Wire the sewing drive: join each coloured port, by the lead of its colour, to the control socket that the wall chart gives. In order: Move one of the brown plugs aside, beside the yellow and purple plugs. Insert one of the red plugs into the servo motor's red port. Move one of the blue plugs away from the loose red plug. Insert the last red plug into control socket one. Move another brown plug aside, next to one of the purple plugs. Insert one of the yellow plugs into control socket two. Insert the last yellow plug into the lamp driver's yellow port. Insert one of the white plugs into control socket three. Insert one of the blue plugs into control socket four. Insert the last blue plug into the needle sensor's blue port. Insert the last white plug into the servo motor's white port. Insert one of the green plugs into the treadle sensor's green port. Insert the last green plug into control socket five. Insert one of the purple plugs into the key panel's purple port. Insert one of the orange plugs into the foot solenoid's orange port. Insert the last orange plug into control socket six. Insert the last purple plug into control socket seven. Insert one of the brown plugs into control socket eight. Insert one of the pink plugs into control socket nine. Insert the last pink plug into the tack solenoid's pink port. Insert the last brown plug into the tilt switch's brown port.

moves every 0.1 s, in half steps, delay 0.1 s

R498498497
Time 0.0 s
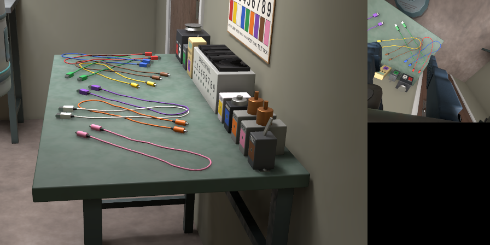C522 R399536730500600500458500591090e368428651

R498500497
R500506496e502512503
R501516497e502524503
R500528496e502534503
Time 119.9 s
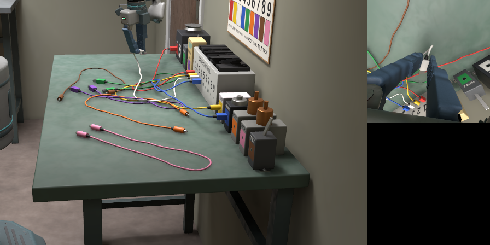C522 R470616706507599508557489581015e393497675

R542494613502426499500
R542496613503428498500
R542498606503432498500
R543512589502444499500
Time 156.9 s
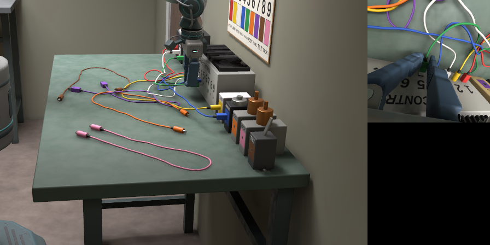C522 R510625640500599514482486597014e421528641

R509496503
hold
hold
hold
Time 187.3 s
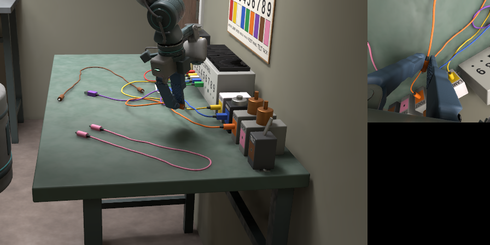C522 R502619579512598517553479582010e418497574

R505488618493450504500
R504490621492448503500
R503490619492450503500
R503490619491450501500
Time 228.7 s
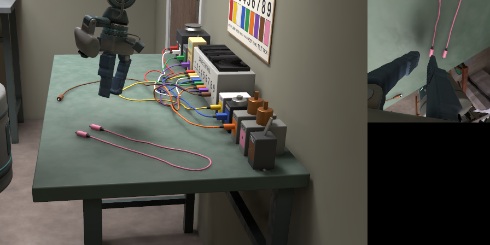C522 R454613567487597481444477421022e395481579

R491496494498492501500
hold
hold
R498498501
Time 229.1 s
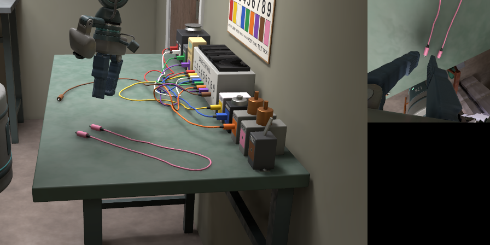C522 R451612565488597479452476416022e393480579

hold
R498500501
R496510498
R495524492
R494546483
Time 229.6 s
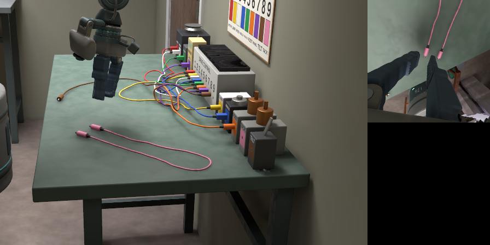C522 R451615564488597479452476416022e395481578

R493564478
R492568481
R493560485
R496546493
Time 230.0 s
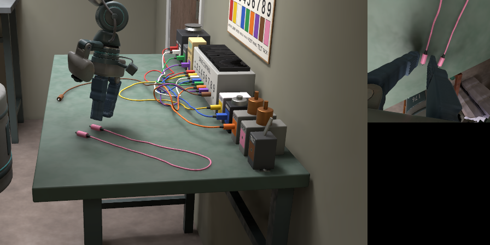C522 R450629560487597479452476416022e405487576

R496532498
R498518501
R498508501
hold
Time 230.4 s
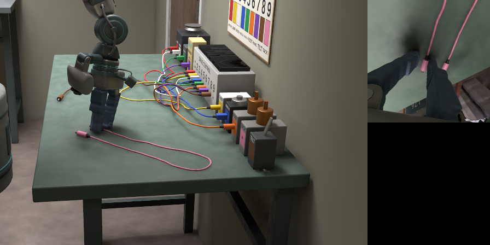C522 R450634560488597479452476416021e409489576

hold
R498502501500500500479
hold
hold
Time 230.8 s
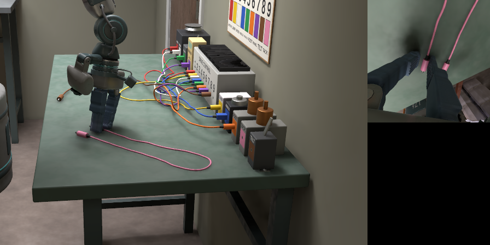C522 R450634560488597480452477416014e409489576

hold
hold
hold
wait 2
R497488499
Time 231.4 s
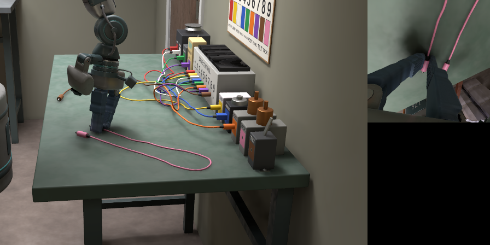C522 R450634560488597479452476416011e409489576

R498474501
R499448503500502500500
R503432505500506500500
R514436515500520500500
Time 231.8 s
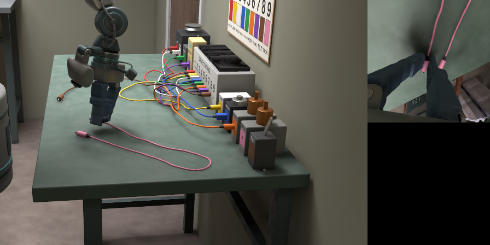C522 R451625560488597480450476416011e402485576

R528454525502538499500
R544474538503556498500
R553488545505566497500
R556494550504572495500
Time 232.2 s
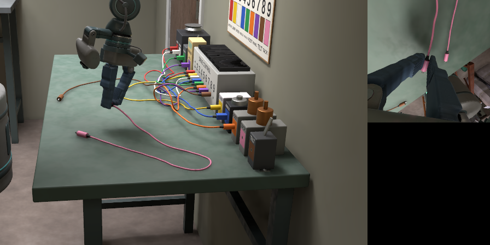C522 R458619566484598485427478435011e402485577

R558494549504574495500
R558492549503574493500
R558494549501572494500
R559494550501572494500
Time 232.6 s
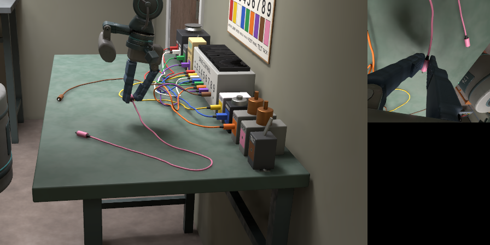C522 R472618578482598497402482488011e412491579

R560494549500574493500
R559492547500574493500
R559492547500574493500
R559492547498574494500
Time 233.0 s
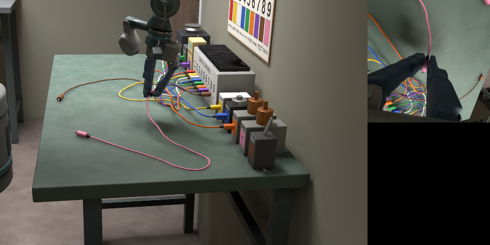C522 R485617588487599505409486540011e417496582

R559494547498574494500
R561494546497572495500
R561494546497572495500
R560494545497572495500
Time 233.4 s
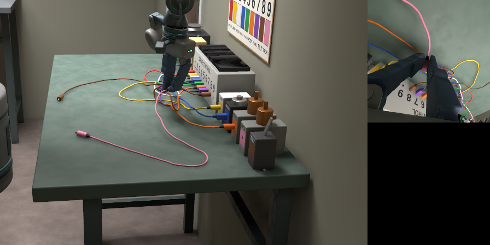C522 R498616598493599508442490581011e422501585

R557498544495570496500
R556510538496558498500
R553526530499542498500
R545538521499522498500
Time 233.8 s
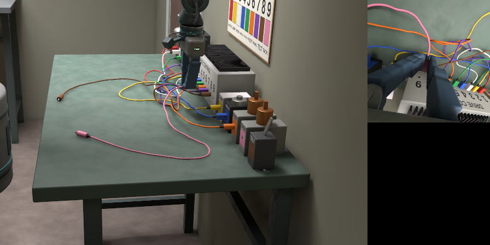C522 R510619606497600507480493598011e429508590

R532542513501508497500
R519530507501502497500
R509514503
hold
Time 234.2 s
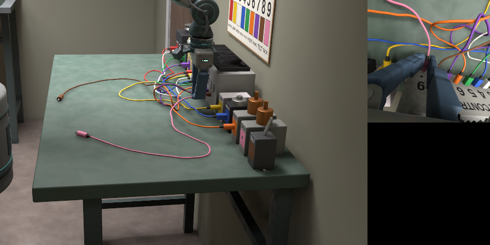C522 R516626607498600507484493598011e433514591

hold
hold
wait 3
R504498502
R511500502500498500500
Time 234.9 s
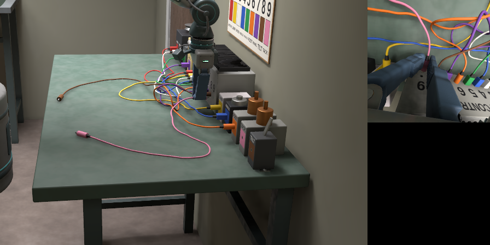C522 R516626608499600507484493598011e434515591

R514500503
R514498503
R509496503
R509496503
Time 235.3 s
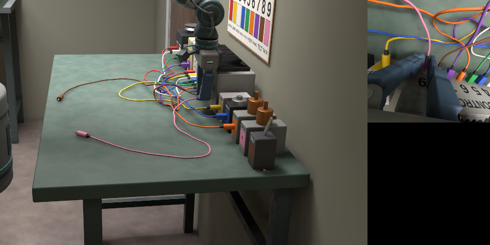C522 R519626608498600507483493598011e436519591

R514496503
R517496504
R519496504
R522496505
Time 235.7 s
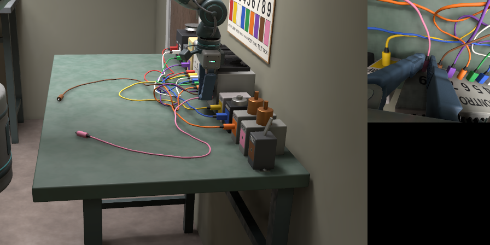C522 R521626608497600507483493598011e437521592

hold
hold
R504496502
R496498500
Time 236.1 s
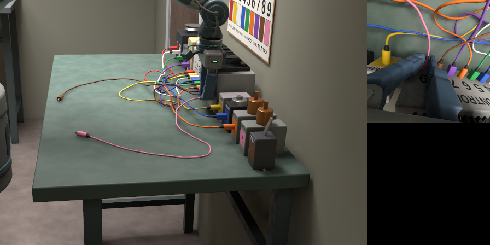C522 R521626608497600507483493598011e437521592

R493498500
hold
hold
R494498502500500500512
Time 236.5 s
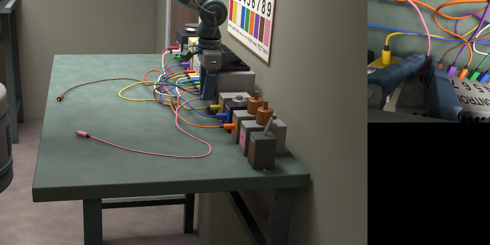C522 R521626608498600507483493598010e436520592

hold
hold
R496496500
R497494499
R494486499
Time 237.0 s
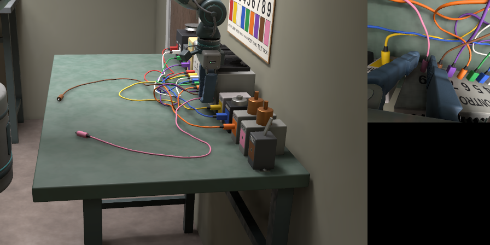C522 R520626608498600507483493598023e436519592

R490474499
R486460500
R479452497
R461454492500494500500
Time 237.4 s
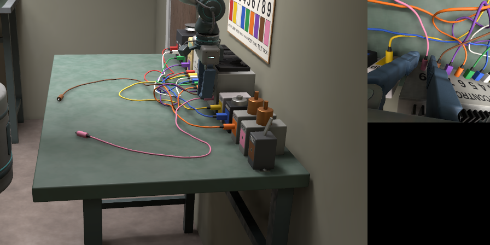C522 R519621608499600507483493598023e433514591

R446460483500486500500
R434472471503468501500
R429484460503450501500
R426492452504438502500
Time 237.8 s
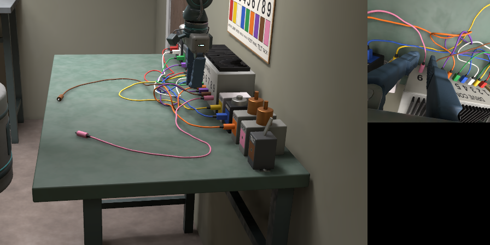C522 R507614603498600508467492594023e424503587

R427494450502430503500
R428496447503428505500
R426498448503426505500
R428498447502426506500
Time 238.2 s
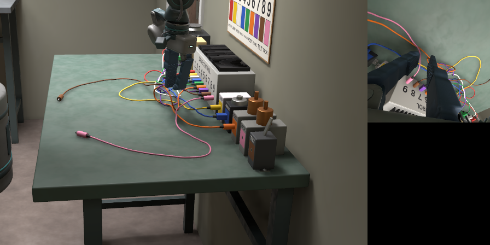C522 R495613594493599508430489571023e419497583

R428496447500426504500
R428496447500428504500
R428496447499426506500
R429496446499426506500
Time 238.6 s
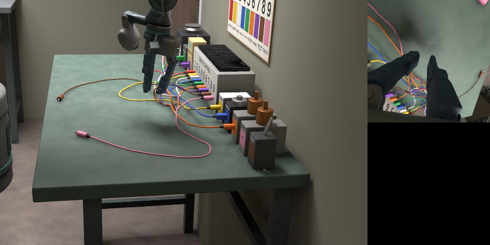C522 R478613581486599504403485519023e410490579

R429496446498426508500
R428496444497428507500
R431496445496428505500
R429496446496426505500
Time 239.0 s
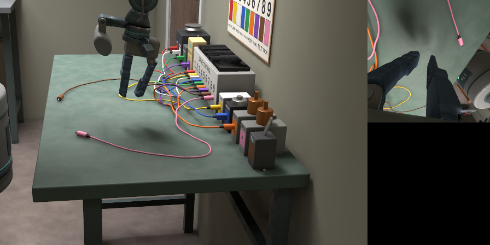C522 R463613569483598494407482467023e402485576

R432496446496426505500
R435496447496430505500
R441496453495436503500
R453496464495452503500
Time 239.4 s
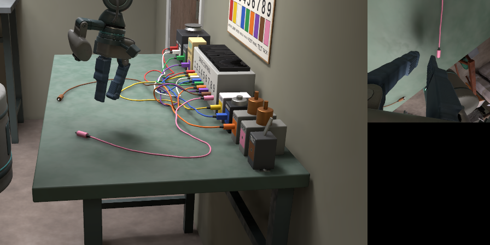C522 R450613558485598484437478426023e392480575

R469496477497470502500
R486496490498486501500
hold
hold
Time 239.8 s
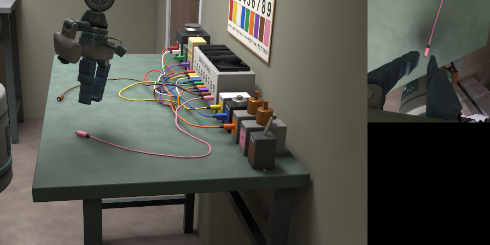C522 R445612553488597480453476415023e389479574

R495510496497500499500
R493526490497498499500
R491548479500496500500
R488562474
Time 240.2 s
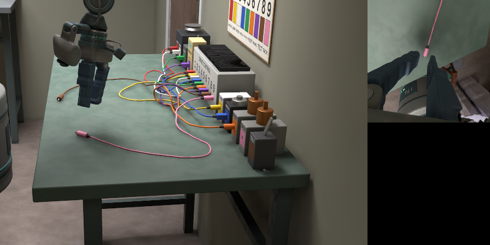C522 R444616552488597478454475415023e393480573

R489566476500498500500
R491560482499498498500
R495546492499498498500
R496532498
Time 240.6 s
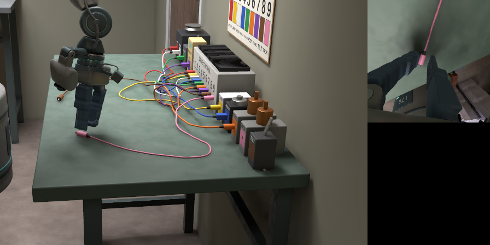C522 R443630547489597479455476414023e403486569

R498518501
R499508503
R498502501
R498502501
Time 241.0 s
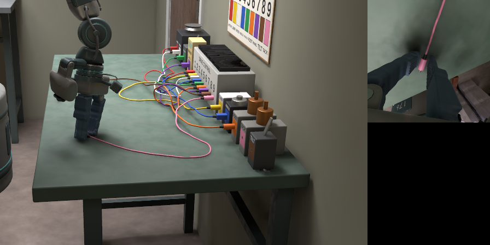C522 R443634547489597479455476414022e405487569

R498502501500500500479
hold
hold
hold
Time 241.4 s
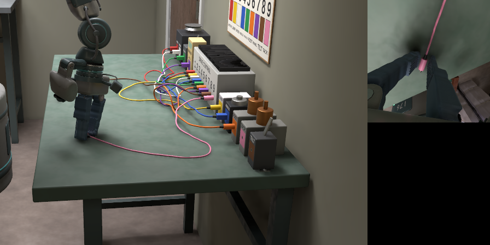C522 R443634547489597479455476414011e405487569

hold
hold
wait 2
R497488499
R497472499
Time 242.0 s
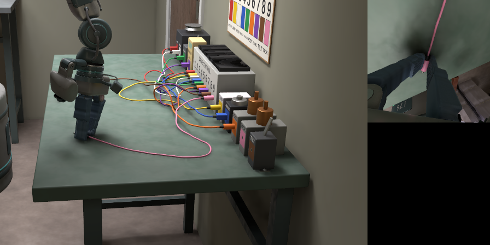C522 R443633547489597479455476414011e405487569

R500448500500502500500
R506434501500508500500
R522438498502522499500
R541454493502538499500
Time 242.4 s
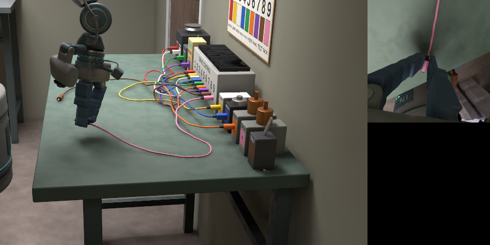C522 R445622547488597480449477417011e397482570

R560474490503556498500
R572486489503568498500
R578492488504572495500
R580494487503574493500
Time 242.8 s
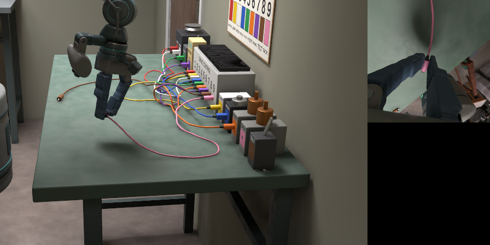C522 R459618544482598489417479448011e405488567

R578494485501574494500
R580494487501572494500
R580494487500572493500
R581494488500574493500
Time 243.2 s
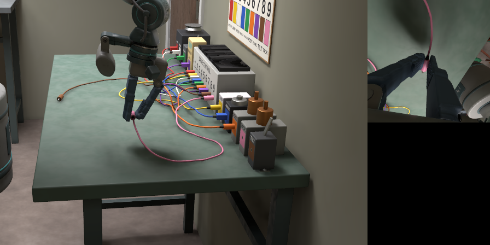C522 R475618542482598498402482491011e413494563

R581494488500574493500
R580494487498574494500
R578492485497574492500
R581492486497574492500
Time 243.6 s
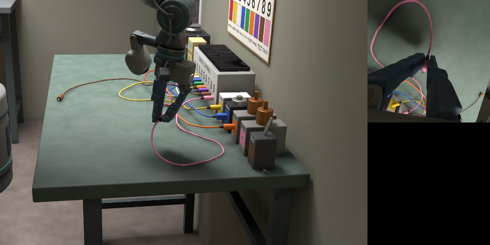C522 R494617539488599506414486550011e423504558

R581494486497574495500
R581494486495572496500
R581494486495572496500
R580496487495570496500
